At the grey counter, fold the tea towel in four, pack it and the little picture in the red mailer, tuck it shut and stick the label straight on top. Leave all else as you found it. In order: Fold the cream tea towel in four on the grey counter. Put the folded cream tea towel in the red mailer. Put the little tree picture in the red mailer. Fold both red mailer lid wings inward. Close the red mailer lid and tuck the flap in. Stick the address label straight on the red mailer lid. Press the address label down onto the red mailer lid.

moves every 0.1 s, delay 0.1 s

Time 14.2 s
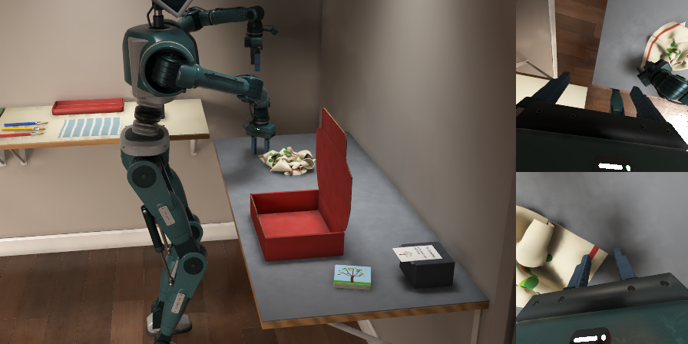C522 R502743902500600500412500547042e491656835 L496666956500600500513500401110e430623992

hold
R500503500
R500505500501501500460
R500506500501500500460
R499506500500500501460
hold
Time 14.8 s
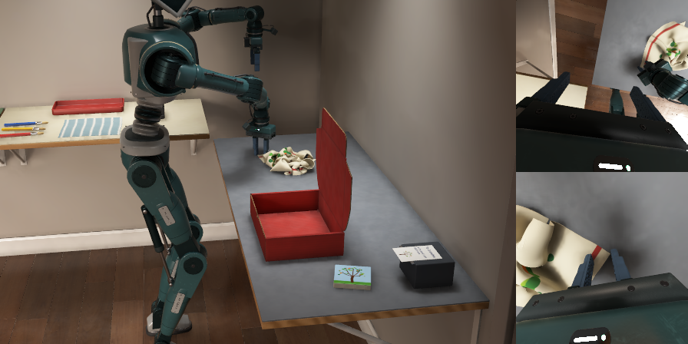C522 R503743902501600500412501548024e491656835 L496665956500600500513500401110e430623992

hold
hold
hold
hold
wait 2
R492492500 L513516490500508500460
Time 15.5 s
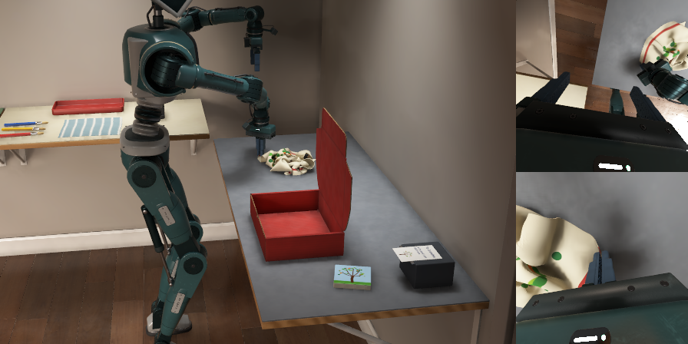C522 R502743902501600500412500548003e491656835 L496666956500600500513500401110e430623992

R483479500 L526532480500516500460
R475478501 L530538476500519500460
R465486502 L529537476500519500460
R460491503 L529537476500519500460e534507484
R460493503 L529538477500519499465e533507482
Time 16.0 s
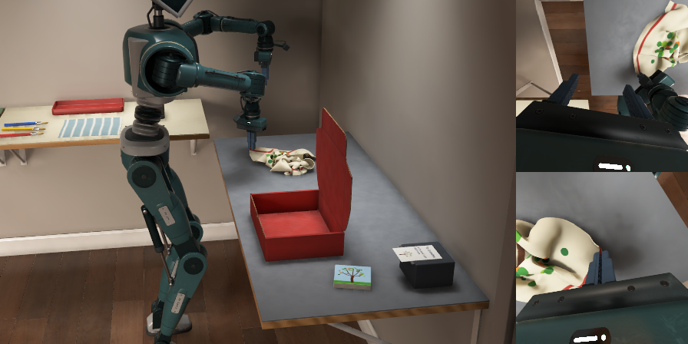C522 R489735903500600500412500548003e493651834 L509683945499600500483500401072e448627984

R460494503 L530538477500519499500
R460495503 L529537476500519500500
R460495503 L529537476500519499500
R463495503 L529538476500519499500
R477497502 L529538477500520500500
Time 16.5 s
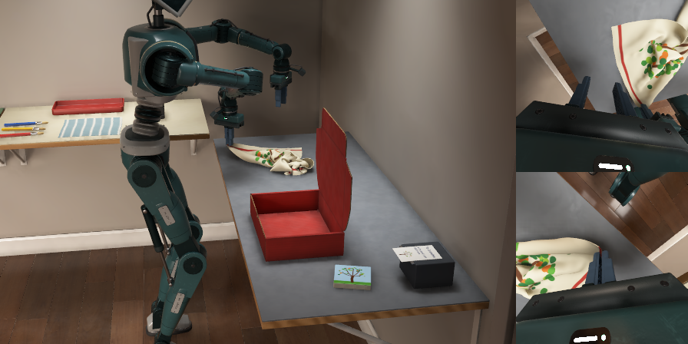C522 R469732905500600500412500548003e491650839 L524701933499600500452500412042e462633974

L527535478500518500500
L518521486500511499500
L506506496
L501500500
L500500500
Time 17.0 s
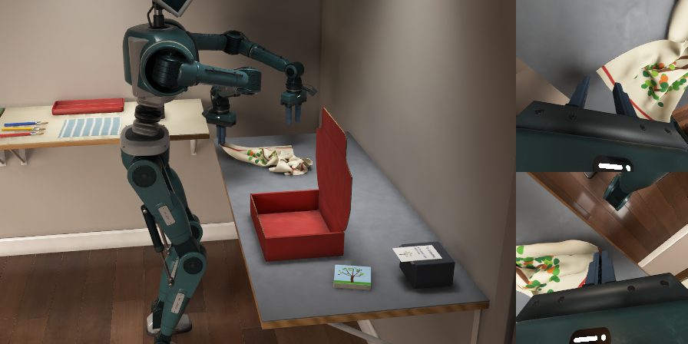C522 R463731906500600500412500548003e490650841 L535715924499600500432500426042e472641962

hold
L500504501
L498518503500499500500
L496532504e498513498
R500500500 L496537505500499500500e498513497
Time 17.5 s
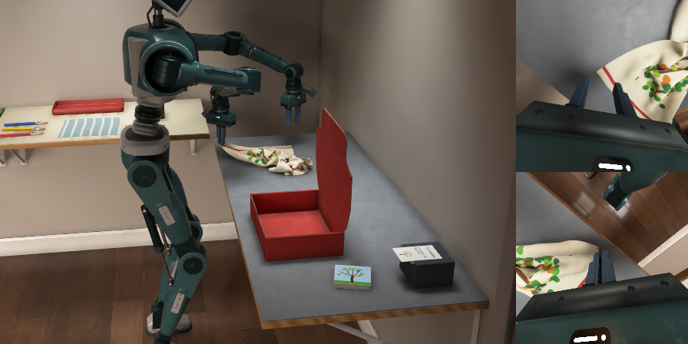C522 R463731906500600500412500548003e490650841 L534721925500600500433500426042e472645961

L495536505500498500500
L495536505
L496533505500499500500
L498525503
L499516500
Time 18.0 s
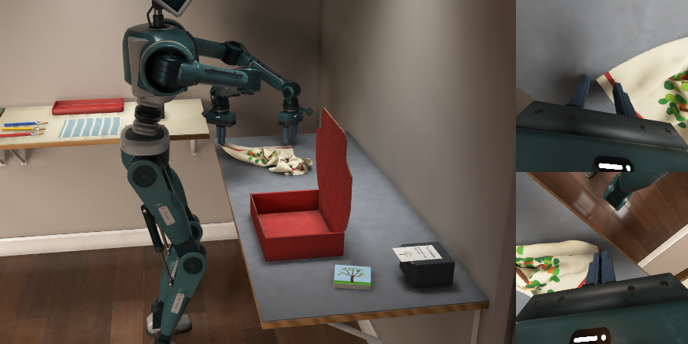C522 R463731906500600500412500548003e490650841 L532740927499600500435499424042e472654958

L500508500
hold
hold
hold
hold
L499504500501500500460
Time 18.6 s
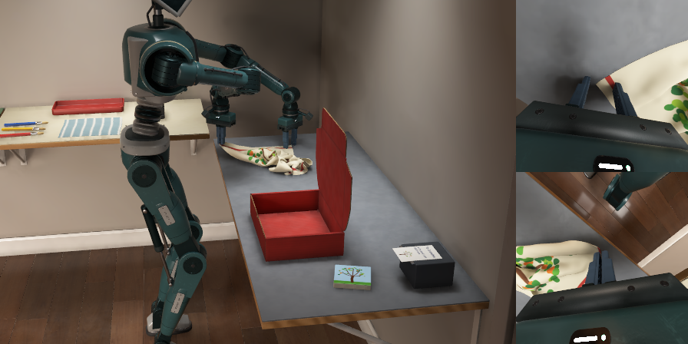C522 R463731906500600500412500548003e490650841 L532742927500600499435499424042e472655957

L500504500501500500460
L500504501500500499461
hold
L499504502501499500500
hold
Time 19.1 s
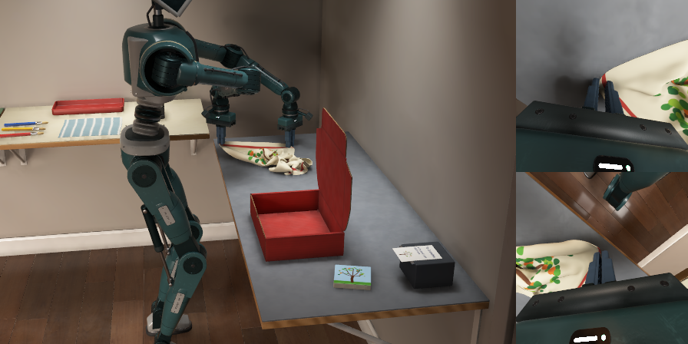C522 R463731906500600500412500548003e490650841 L532742927500600499435499424008e471655958

hold
R500500500
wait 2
R500479500 L499481502
R501458498500498500500 L498458501500498500500e498475516
R502451492500493499500 L494447497500490499500
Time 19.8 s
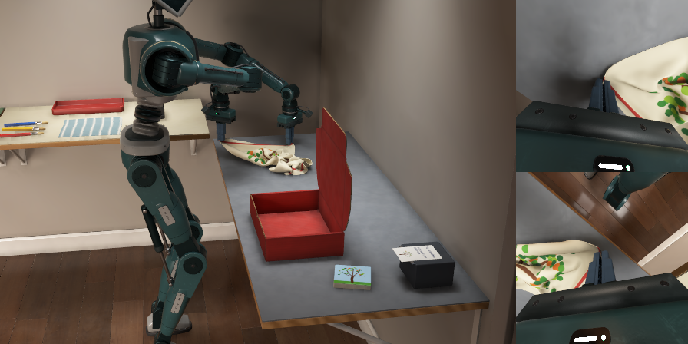C522 R463722906500600500412500547003e492645840 L532733927501600500436500423002e471649961

R503453485500488499500 L486449494500483499500
R504457478500486498500 L480452492500480498500
R505460473500485498500 L476454490500478498500
R505462470499485498500 L473456488499478499500e487478516
R505463468499486498500 L472456488499479499500e488476514
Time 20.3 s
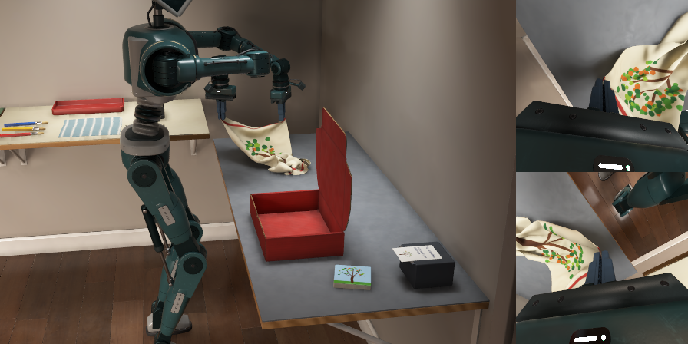C522 R465698893503600501403503523003e499629828 L520707923504600500468502405002e464636973

R505463468499486498500 L472456489499479498500
R505463468499485498500 L472457489499478499500
R506462469499485498500 L472456488499478499500
R506463469499486498500 L471457488499479499500
R506463469499486498500 L472456488499479498500
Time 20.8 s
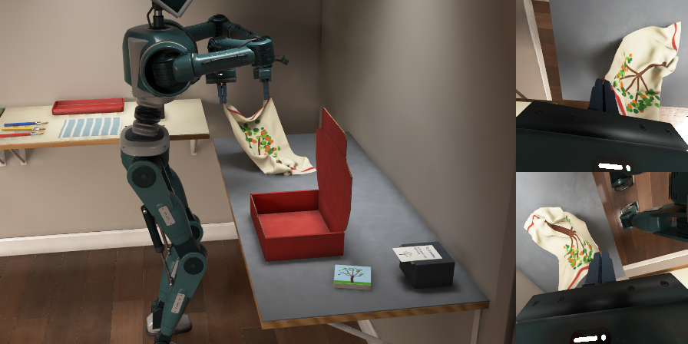C522 R467677875507600502400507495003e501617810 L504684917507600501508500400002e457626978

R505463468498485498500 L472456488498478498500e492477503
R505463468498485498500 L471456488498478499500
R506463469498486498500 L471456489498479499500
R506463469498486498500 L471457489498479498500
R506462469498486498500 L471456488498479498500
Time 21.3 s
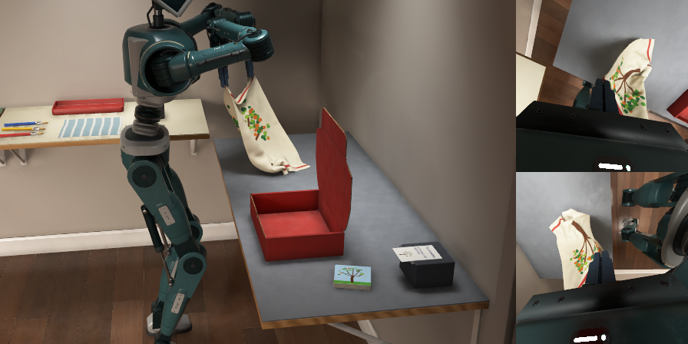C522 R469656858511599502406511468003e498608790 L488660911511599501547496412002e453614979

R505462469498486498500 L471456488497479499500
R505462468498486498500e483483464 L471456488497479499500
R506463469498486498500e477478462 L472456488497479499500
R506462469498486498500e472477461 L471456488497479498500
R505462469497485498500e469479463 L471456488497479498500
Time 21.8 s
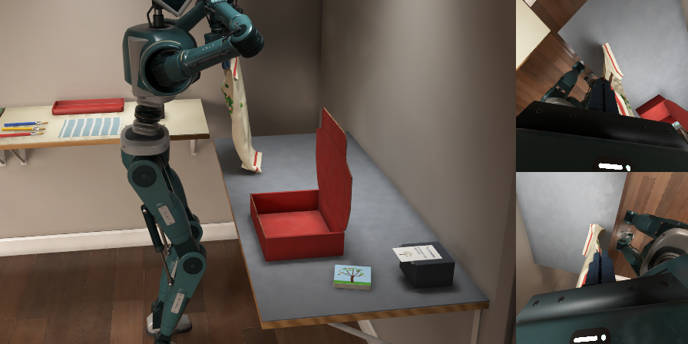C522 R472634840514599502419513443003e487598769 L472636905515599501577489437002e449599976

R505465471497486498500e471485469 L473459489497480499500
R503479482499492499500e483494482 L483475493498488500500
L494492498500496500500
hold
R501500501
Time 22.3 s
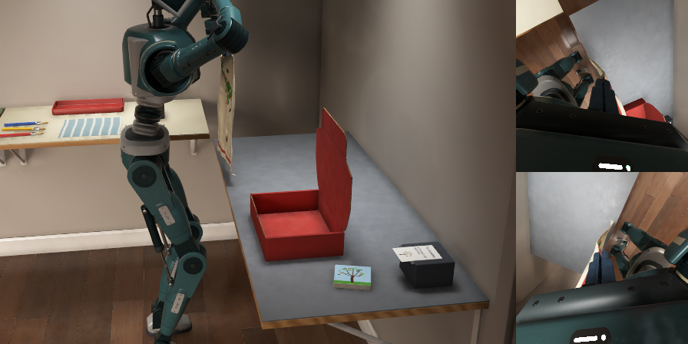C522 R473625832515599502427513433003e478595761 L464625902516599502588487454002e446591973

hold
L500499499
hold
hold
R518513502500500497500 L518514504500500498500
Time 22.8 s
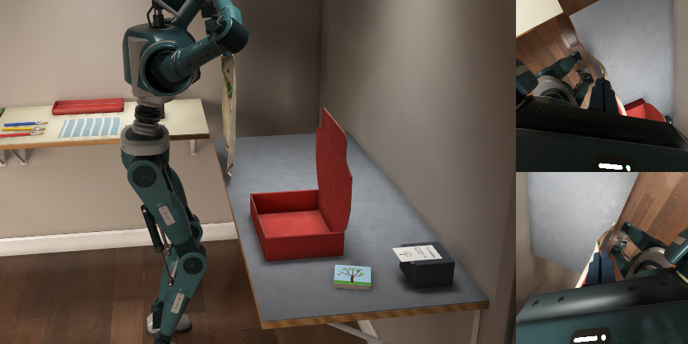C522 R473625832515599502427513433003e478595761 L464625902516599502588487453002e446591973

R536526504500500495500 L536527508500500496500e507516506
R544531505501500495500 L544531510501500495500e508518506
R545529504501499495500 L545529509501500494500e509517504
R544526504501499494500 L544527508501499494500
R546524506501500494500 L546525508501499494500
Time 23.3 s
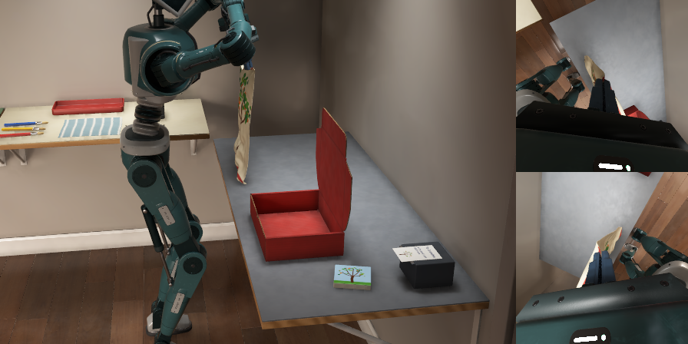C522 R493638834523597503429519433003e483604760 L484638906523597503586481453002e450598975

R548523507501500494500e507514503 L548523508501500494500
R548522507501500494500e507513504 L548523508501500494500
R546523507501500494500e508514505 L546525507501500494500
R544527507501500494500e508515506 L544528507501500494500
R541532507501500494500e507516504 L541532507501500494500
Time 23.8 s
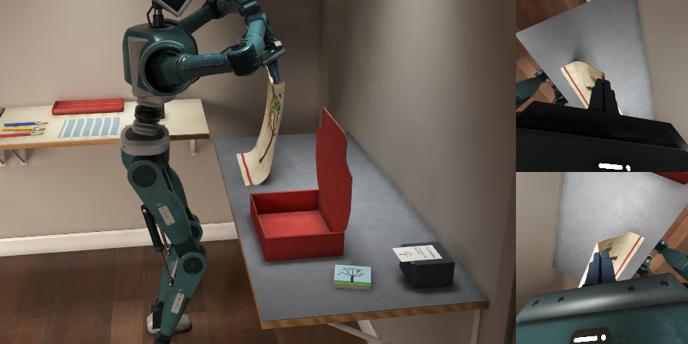C522 R521653837533594504431527433003e488614762 L512653910533594505584472453002e458608973

R537536506501500494500 L538536506501500494500
R534538506501499494500 L535539505501500494500
R533539505502499494500 L533541505501500494500
R532540505502500494500 L532541505501500494500e511519494
R532541505501500494500 L532541505501500494500e510518494
